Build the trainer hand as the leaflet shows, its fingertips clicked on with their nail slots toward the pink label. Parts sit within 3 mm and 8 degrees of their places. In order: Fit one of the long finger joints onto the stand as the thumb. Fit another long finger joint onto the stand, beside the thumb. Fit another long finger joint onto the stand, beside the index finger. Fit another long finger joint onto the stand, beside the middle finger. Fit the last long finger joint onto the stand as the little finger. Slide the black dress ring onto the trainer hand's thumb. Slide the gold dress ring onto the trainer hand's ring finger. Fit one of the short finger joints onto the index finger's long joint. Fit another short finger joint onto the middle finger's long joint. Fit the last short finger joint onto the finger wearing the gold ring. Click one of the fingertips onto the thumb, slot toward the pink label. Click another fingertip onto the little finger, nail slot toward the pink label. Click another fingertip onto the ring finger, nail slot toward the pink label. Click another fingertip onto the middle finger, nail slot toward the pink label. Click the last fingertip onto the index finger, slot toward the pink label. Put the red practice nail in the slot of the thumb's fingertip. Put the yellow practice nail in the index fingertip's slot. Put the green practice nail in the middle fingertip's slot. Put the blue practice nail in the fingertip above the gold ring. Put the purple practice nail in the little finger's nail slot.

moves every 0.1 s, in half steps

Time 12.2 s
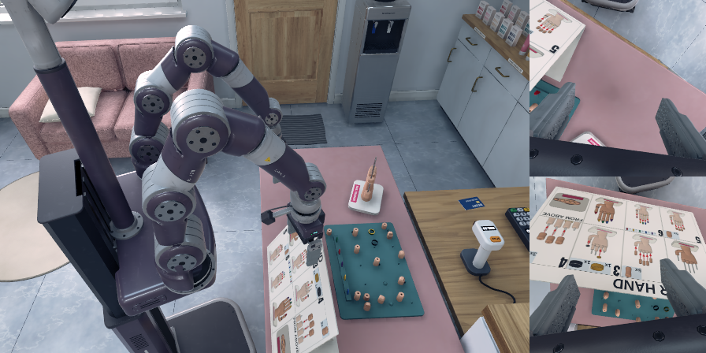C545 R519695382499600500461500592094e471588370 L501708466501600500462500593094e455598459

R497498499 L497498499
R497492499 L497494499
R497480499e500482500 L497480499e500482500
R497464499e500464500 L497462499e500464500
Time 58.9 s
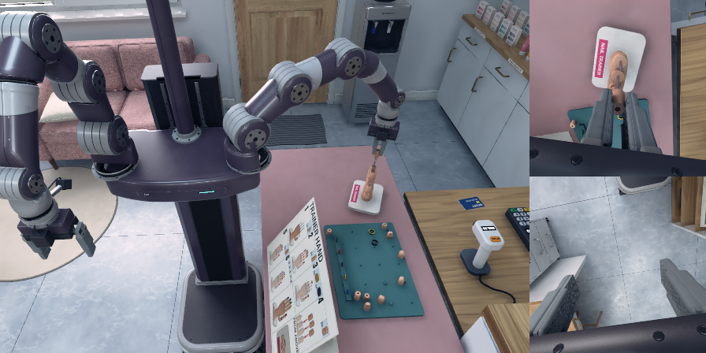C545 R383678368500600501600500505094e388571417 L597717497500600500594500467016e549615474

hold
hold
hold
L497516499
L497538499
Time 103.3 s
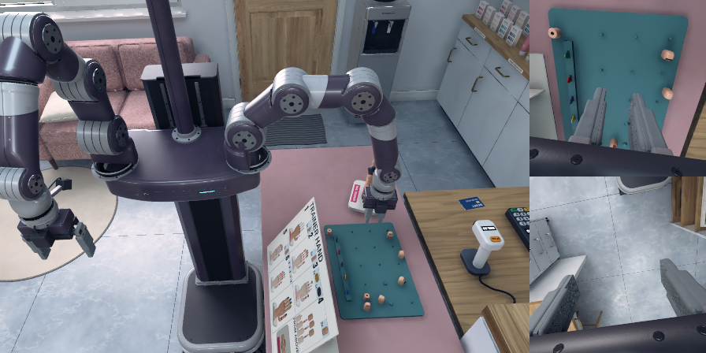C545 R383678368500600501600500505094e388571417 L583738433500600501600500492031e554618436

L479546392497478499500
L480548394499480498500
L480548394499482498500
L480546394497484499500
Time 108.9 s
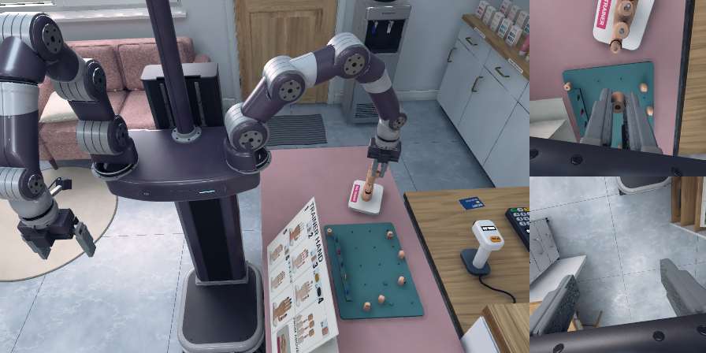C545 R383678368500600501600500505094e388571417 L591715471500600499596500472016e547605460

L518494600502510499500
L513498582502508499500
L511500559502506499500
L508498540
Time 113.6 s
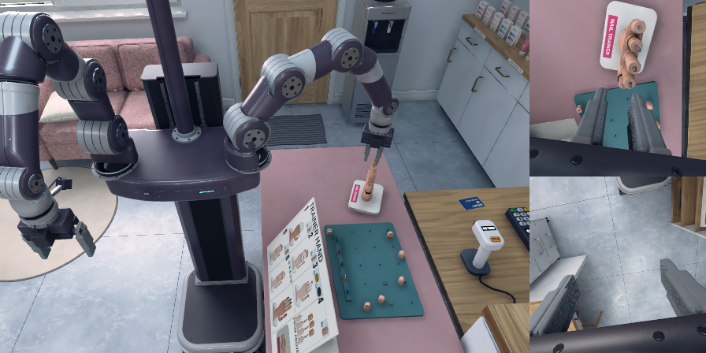C545 R383678368500600501600500505094e388571417 L589715485500600500594500466027e545605467

L435554434
L435564436500500500503
L438572441
Re500502500 L442576444e526540481
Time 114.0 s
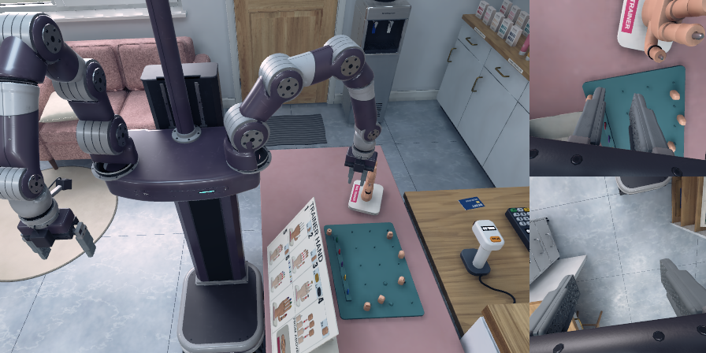C545 R383678368500600501600500505094e388571417 L573730469500600500594500466030e546609461

L442578444
L443578446500500500500
L443576447
L446574448
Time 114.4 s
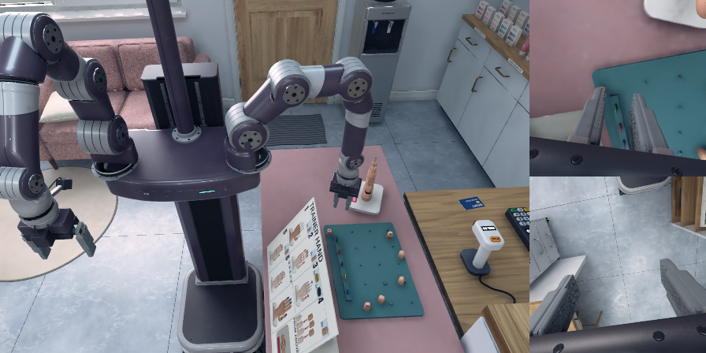C545 R383678368500600501600500505094e388571418 L561748457500600500594500466030e552621456

L453568454
L465558464
L479544479
L488530493
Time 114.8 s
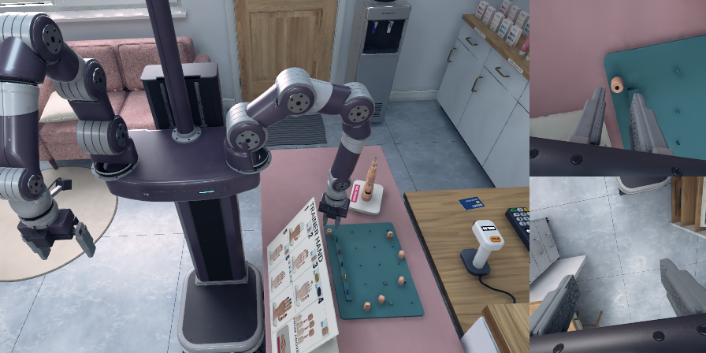C545 R383678368500600501600500505094e388571418 L553761449500600500594500466030e555634449

L496516500
hold
hold
hold
hold
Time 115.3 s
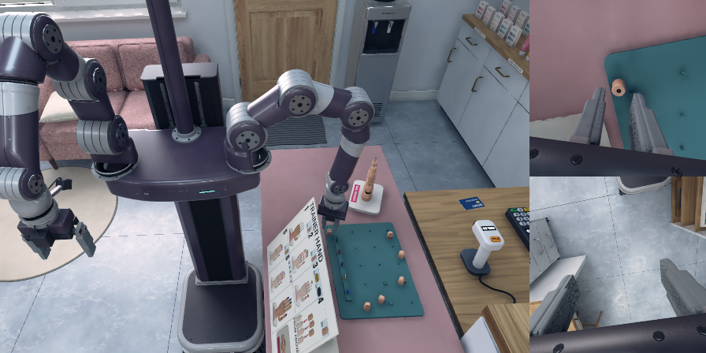C545 R383678368500600501600500505094e388571417 L553764449500600500594500466030e555636450

L501512502
L503526505
L501528506
L499526503
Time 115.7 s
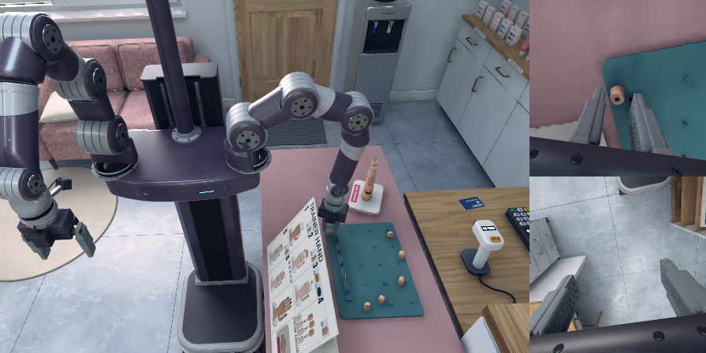C545 R383678368500600501600500505094e388571418 L554768450500600500594500466030e555641450

L497516499
hold
hold
hold
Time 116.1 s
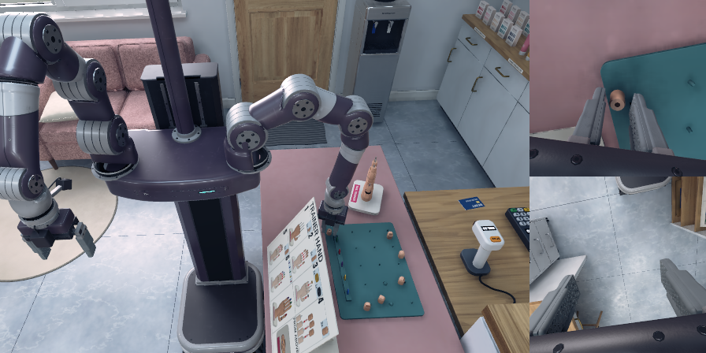C545 R383678368500600501600500505094e388571417 L554770450500600500594500466030e555643450

L498498501500500500470
hold
L500498500
hold
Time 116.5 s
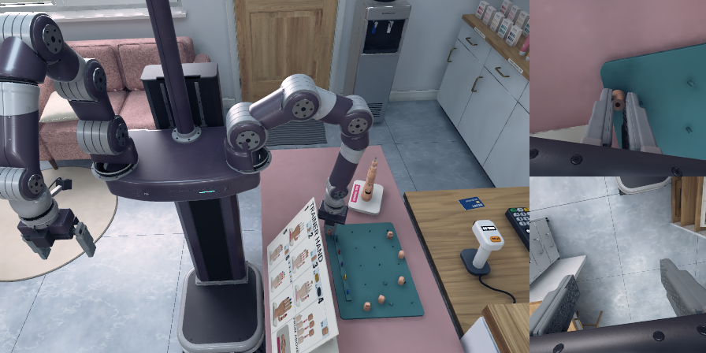C545 R383678368500600501600500505094e388571417 L554770450500600500594500466016e555643450

hold
hold
L498474501
L499450507
L506434526
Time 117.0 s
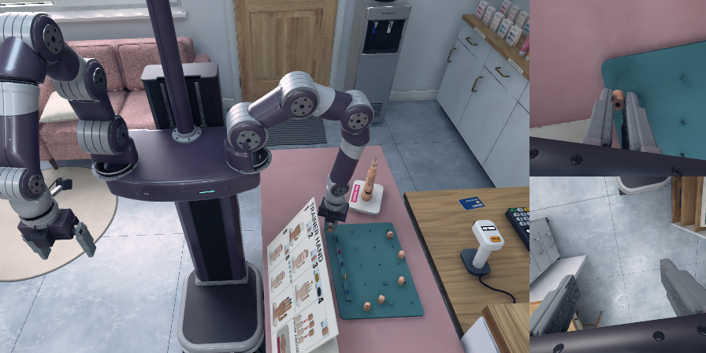C545 R383678368500600501600500505094e388571417 L554765451500600500594500466016e555638451

L516426546
L523420566
Re500502500 L528418580e484422563
Re500502500 L529416584e486424562
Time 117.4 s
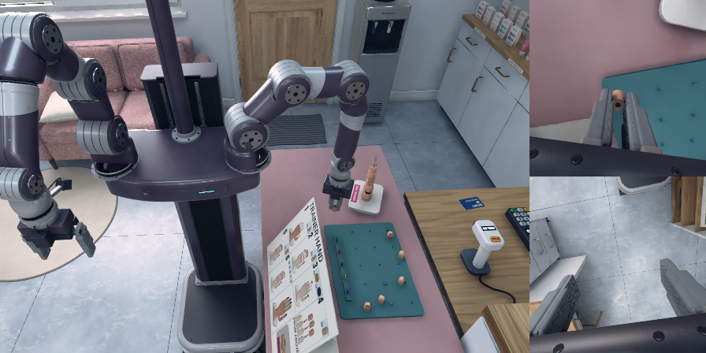C545 R383678368500600501600500505094e388572418 L559748464500600500594500466016e551621462

Re500502500 L530416585e473428553
L532416584
L532414584
L538418584
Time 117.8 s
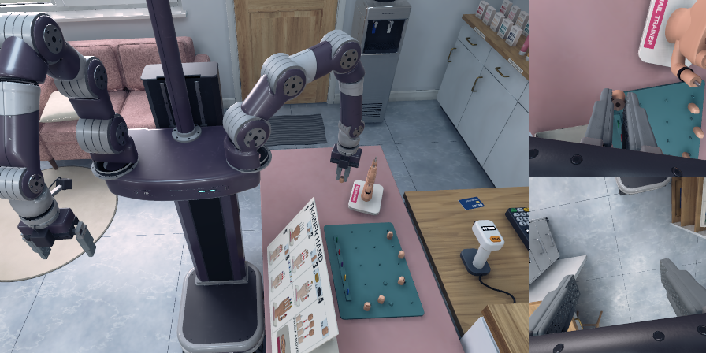C545 R383678368500600501600500505094e388572418 L566730483500600500594500466016e544607472

L553424577
L574434562
L592450544
L596470524
